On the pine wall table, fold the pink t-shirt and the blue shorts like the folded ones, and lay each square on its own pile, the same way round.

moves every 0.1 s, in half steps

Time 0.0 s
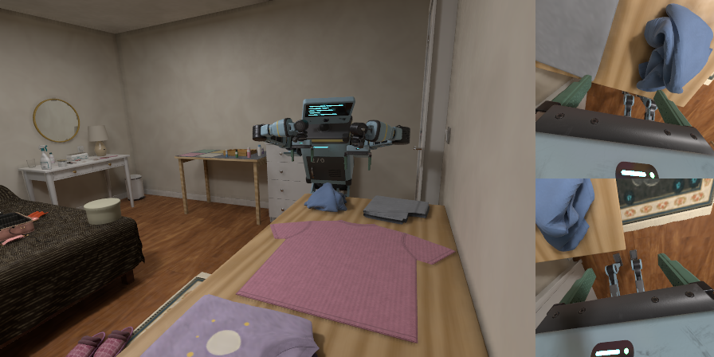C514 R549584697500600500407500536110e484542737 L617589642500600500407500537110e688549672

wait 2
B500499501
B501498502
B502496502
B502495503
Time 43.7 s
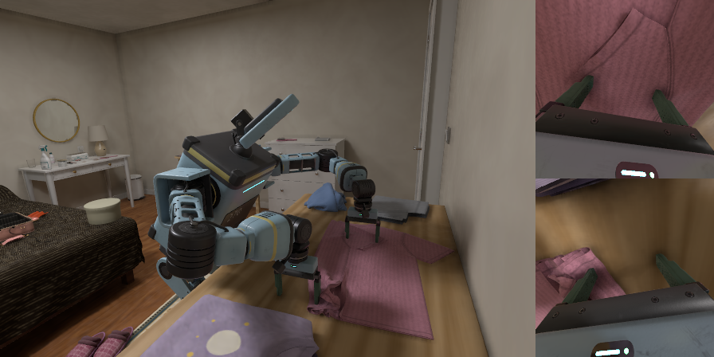C514 R515637437501600500409501542104e457570387 L589638527500600500409500542104e569567600

R467502515
R462502517
R458502518
R456502519
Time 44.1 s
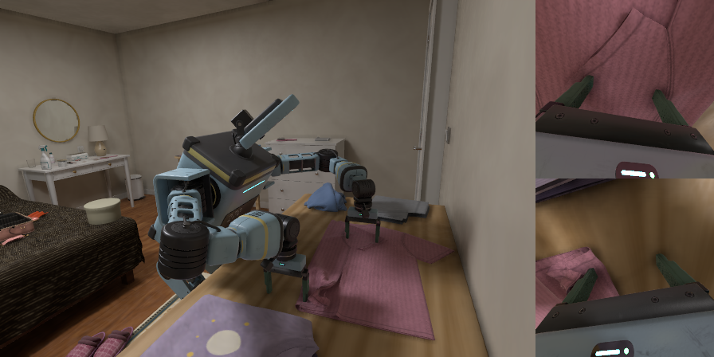C514 R507637440501600500409501542104e453570386 L589638527500600500409500542104e569567600

R456502519
R458502518
R460502518
R463500516
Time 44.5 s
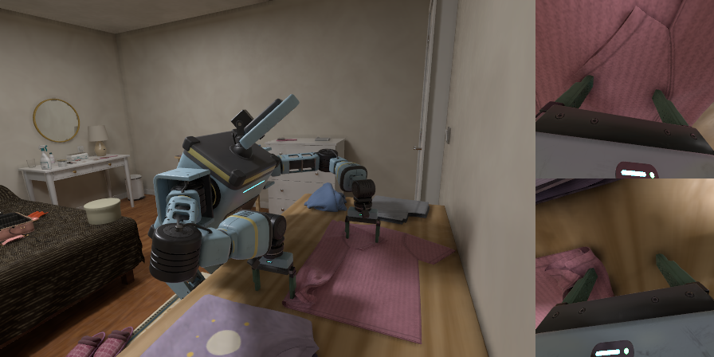C514 R498637444501600500409501542104e449571385 L589638527500600500409500542104e569567600

R471500513
R484502508
R494502502501500502500
hold
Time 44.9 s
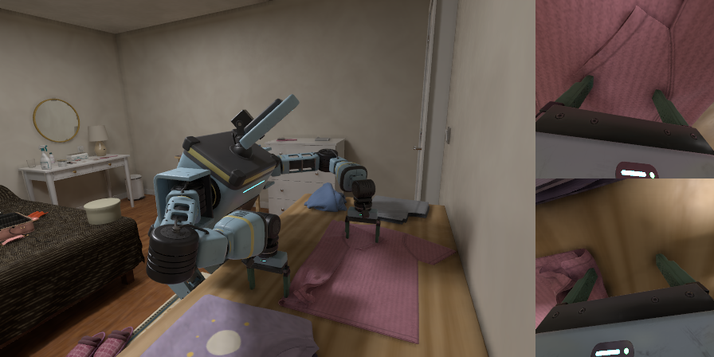C514 R494638446501600500409501542104e447571385 L589638527500600500409500542104e569567600

hold
hold
R500492500500500500497
R502484499500500500492e503482501
R504478499e503480501
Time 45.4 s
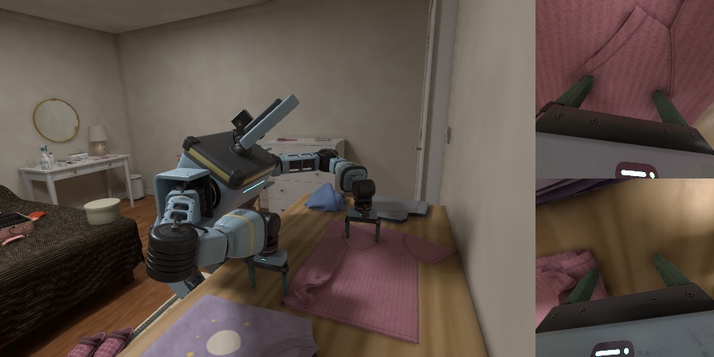C514 R495636445501600500409501542095e447570385 L589638527500600500409500542104e569567600

R506476498501500502494e500490500
R507478497e500494500
R513484495500500500479e502492499
R522490490499500496500e502492499
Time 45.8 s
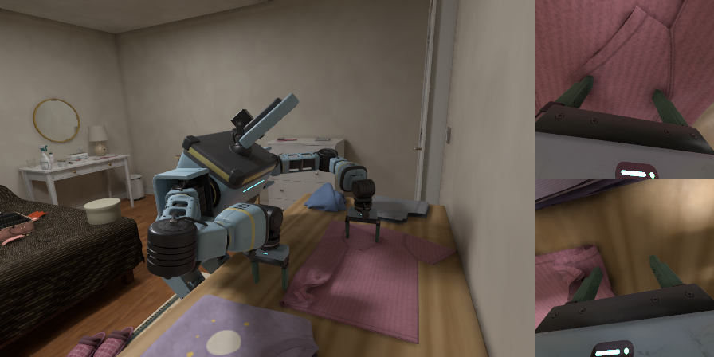C514 R496631445500600500409500542075e448567385 L590638527500600500409500542104e569566600

R532496483495500493471
R544498475494500490500
R553498471496500489469
R549498472496500489500
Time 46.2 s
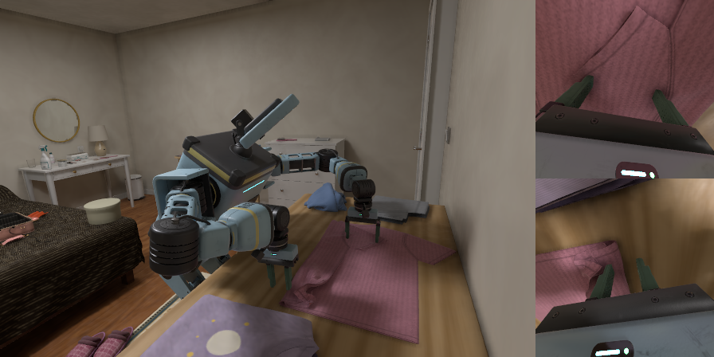C514 R505630440507600497410507542033e449567385 L589638527500600500409500542104e569567600

R539500479494500490487
R523504487
R509508496499500496500
R502514499
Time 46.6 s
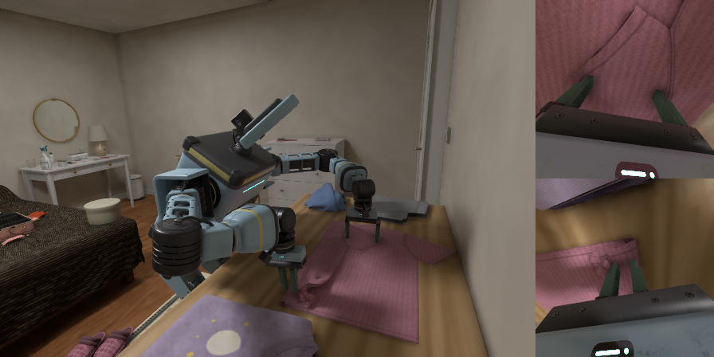C514 R511631437512599494410513542019e450568385 L589638527500600500409500542104e569567600

R498520501
R498524501
R500524500
R500522500e502500499
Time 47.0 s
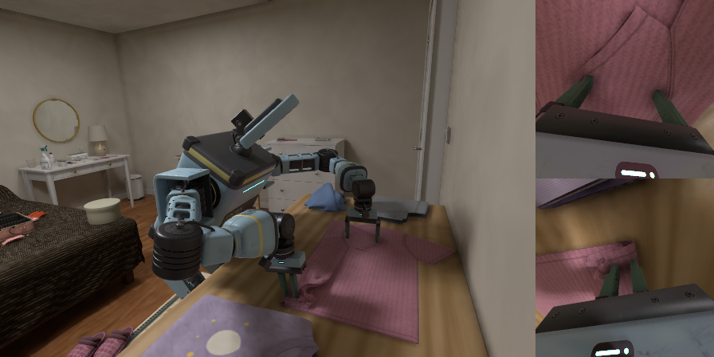C514 R510636437512599494410513542019e450570385 L589638527500600500409500542104e569567600

R500518500e505500502
R500510500
hold
L502502499
hold
R502508499500500500511
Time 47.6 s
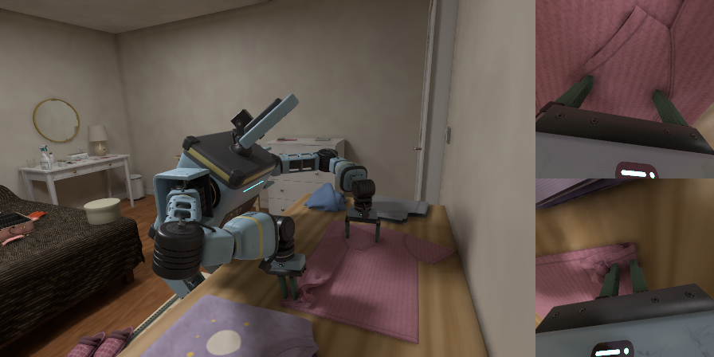C514 R510637437512599494410513542019e450570385 L589638527500600500409500542104e569567600

R506508498501500504500
R509508496503500507520
R509508496503500507500
R509508495502500506511
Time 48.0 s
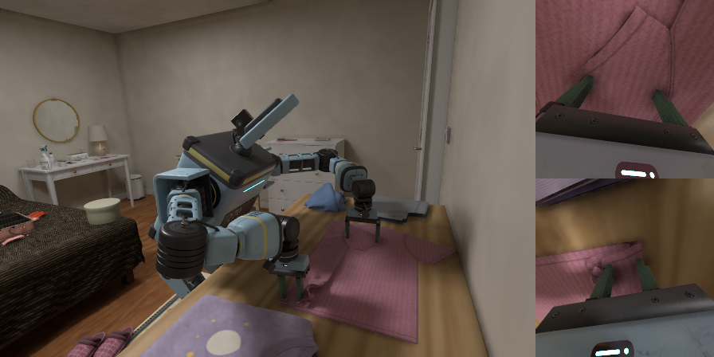C514 R512637437508600496410509542040e452569386 L590638527500600500409500542104e569567600

R510508494501500504500
R509510495501500504510
R510508494501500502500
R509508495501500502511
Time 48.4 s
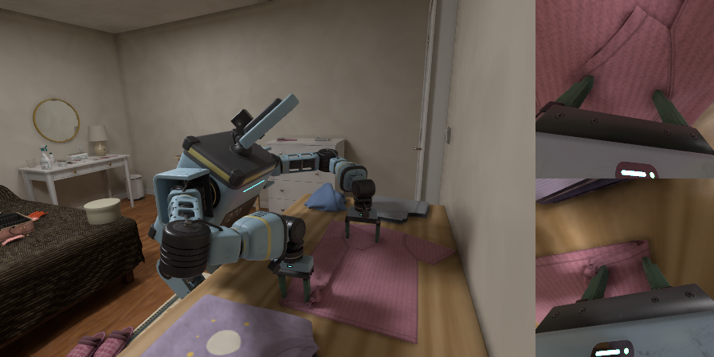C514 R514637436506600497409506542060e454569386 L589638527500600500409500542104e569567600

R512508491501502502500
R510510494501500502510
R512508493500500500500
R509508495500500500510
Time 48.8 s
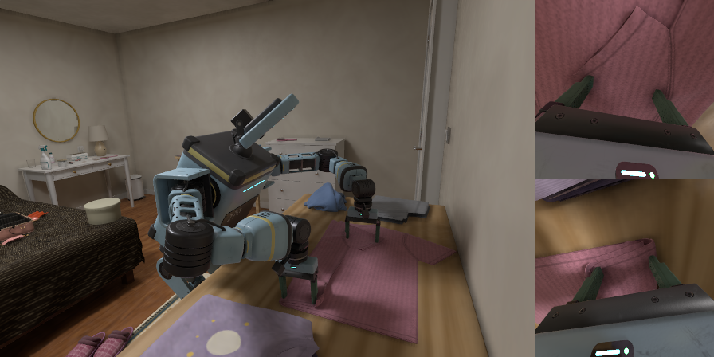C514 R516637435504600498409504542080e455569387 L589638527500600500409500542104e569567600

R512508493500500500500
R510508494500500500511
R512508493
R509508495500500500510
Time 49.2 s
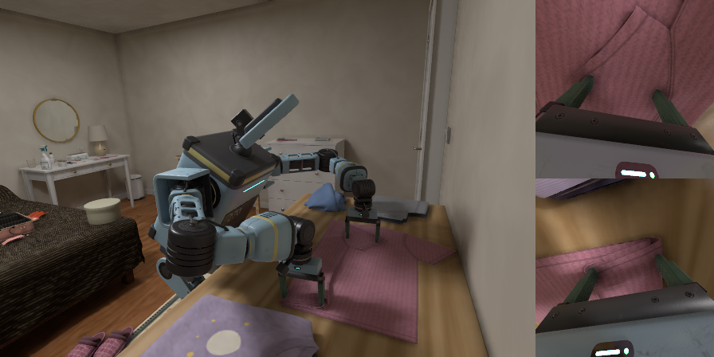C514 R519637433503600499410503542100e457569387 L590638527500600500409500542104e569567600

R512508491
R510508494
R507508495
hold
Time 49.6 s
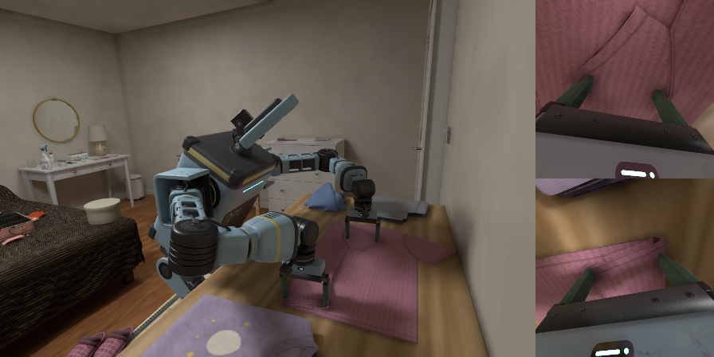C514 R520637433503600499409503542110e458569387 L590638527500600500409500542104e569567600

hold
R503502497 L502496499
R503496497500500500500 L502492499
R503490497 L502488499
R502484499 L502484499
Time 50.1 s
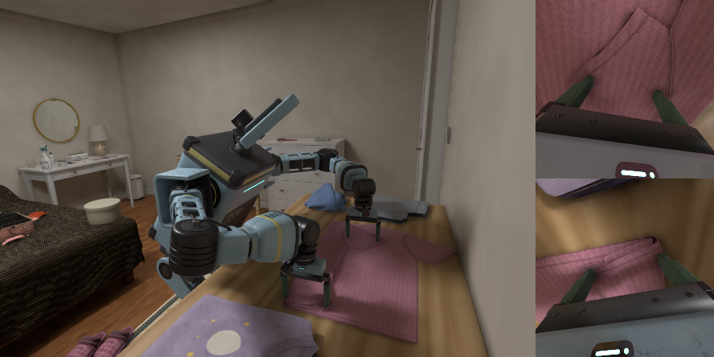C514 R521636432502600500409502542110e458569387 L590636527500600500409500542104e569566600

R502480499500500500500 L502482499e499484503
R502480499e503484501 L504482499
R504480499501500502500e505484502 L504482499
R504482499 L506480498
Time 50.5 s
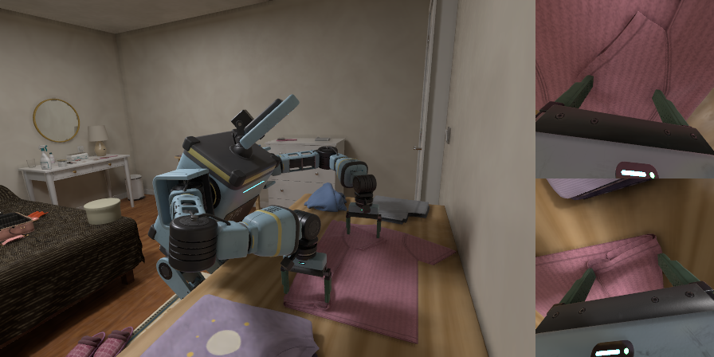C514 R521632432502600500409502542110e458566387 L590632527500600500409500542104e569563600

R506486498501500502500 L506482498498498501500
R507486497501500502492 L507484495496494501493
R511488496 L512484493494482500500
R516490492500500500490 L519482493489474500489
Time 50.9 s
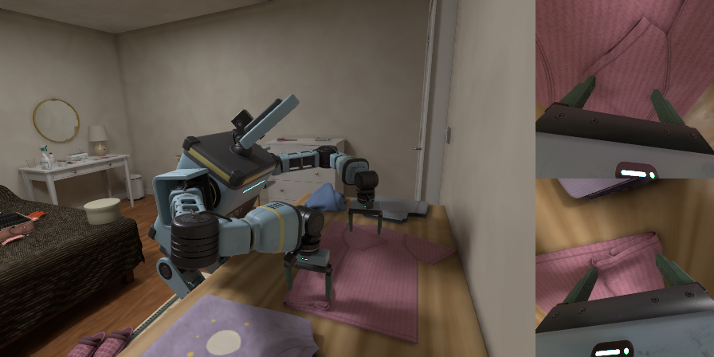C514 R523629431500600500409500542102e459565388 L592629526500600497407501536097e568562600

R522492485 L528482489487470499500
R528492483498500501493 L537484486487468499493
R537492479 L544484481487466499500
R543492477500500500492 L550482479485466499493
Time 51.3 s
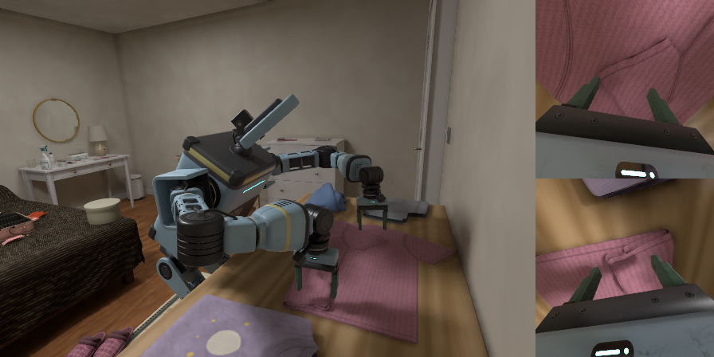C514 R529627428500600500409500542087e462565389 L600625522502599488401504513084e568562600

R548492473 L555484477485466501500
R549492472500500500492 L560484473485466499494e505496474
R553494471 L564486471485464499500
R553496471500500500493 L565486473485464499493
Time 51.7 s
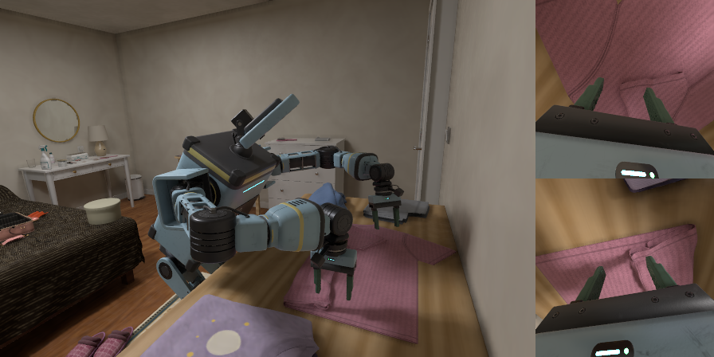C514 R540625422500600500409500542071e469565391 L613621517506597478401503486071e569562595

R553498471 L563492474485464499500
R551498472499500498493 L561492474484466498495
R548498473 L555496477486466497500
R544500475497500499495e533492519 L551500476487466494496
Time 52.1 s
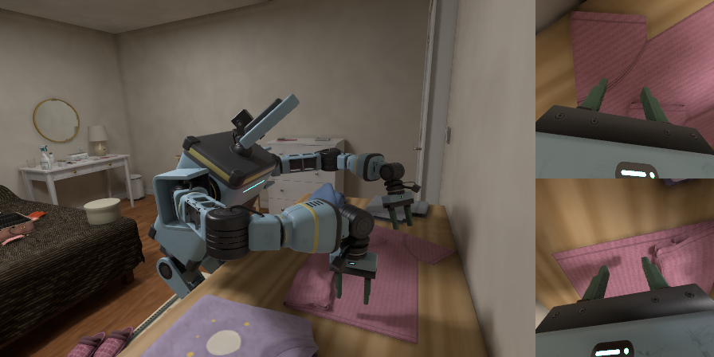C514 R551625416500600501409500542057e476565395 L625620511513594470408501461059e570565589

R542502475e536496521 L549502477488470492500
R541502478500500500496 L546504480490472491500e503500473
R539506479 L544508481490472491500
R539508479499500498496 L544506481489472489495
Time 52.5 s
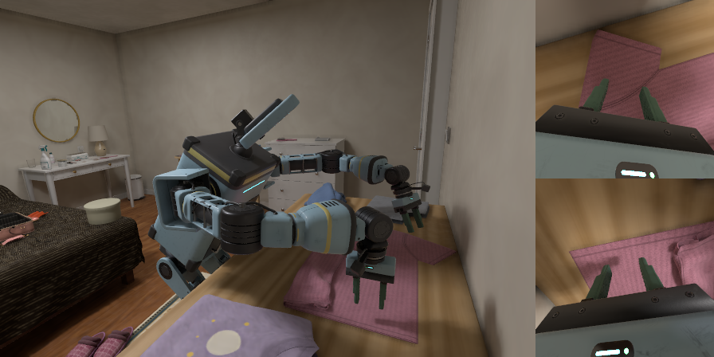C514 R559625411500600501409499542048e483565400 L636620507526591467419502441055e571565583

R537512479 L540514482492474490500
R535510480498500501496 L540514482492474490497
R533512481 L538516481492476490500
R531512481499500498497 L537516484493476492500
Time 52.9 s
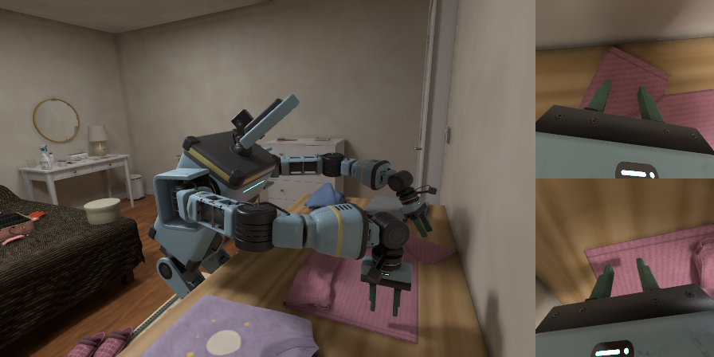C514 R567628407499600500409499542040e490567405 L644624503538587468432503427047e570568576

R531512481499500498500 L535516485493478492500
R530512482500500500497 L531518486493480492496
R527512486 L529518487493480492500
R525512486497500499497 L527516487493482494500
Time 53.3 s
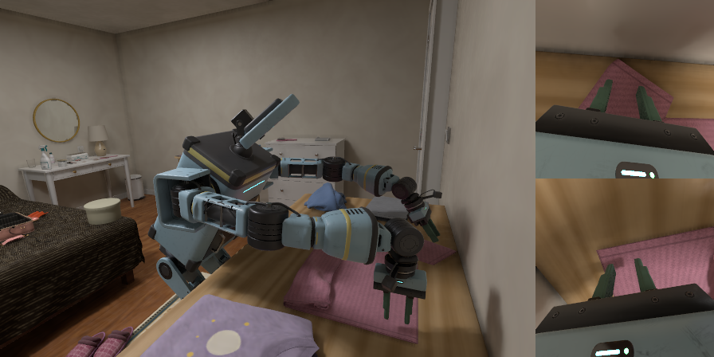C514 R573630403500600501409499542034e497570412 L651628500548583470445501417043e570572569

R525510486 L525516488495484493500
R523510487 L524514489495484493497
R519510488 L520516490496486495500
R516510492 L517514494496488495500
